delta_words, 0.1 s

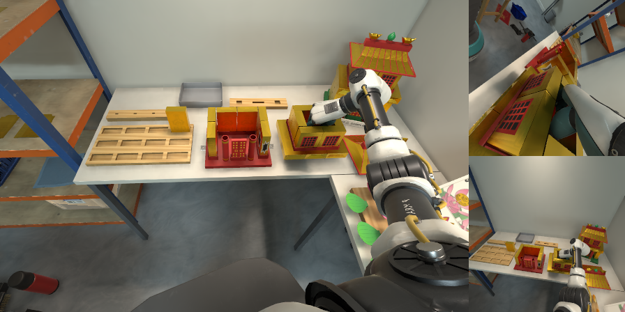R 299 584 576, -1 95 31, -100 0 -4, 9, tips 15 31 124, 15 65 125, 6 45 63, -10 43 56, -22 41 51. Base. Camera 692, 1 79 61, 100 -1 0

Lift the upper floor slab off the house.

R right 1 down 23 tipaway 0 close 9t501509498i501490497m500500500r500500500l501500500 B500500500
